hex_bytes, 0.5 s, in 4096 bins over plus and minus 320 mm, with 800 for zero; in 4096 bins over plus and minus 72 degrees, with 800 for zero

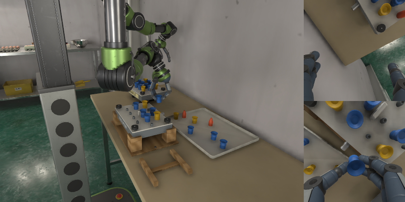R 40 375 949, -6 100 3, -95 -7 29, 13, tips 0 -16 143, 12 16 146, -12 12 145. L 61 295 1528, -1 100 0, -98 -1 18, 126, tips 0 75 145, 12 -74 147, -12 -74 147. Base. Camera 535, 0 38 92, 100 -1 0

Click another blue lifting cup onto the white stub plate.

93D97F8717F9819642FFF8008008008008008008008008008037FF7FF800800800000800800800800800800800800800800800800
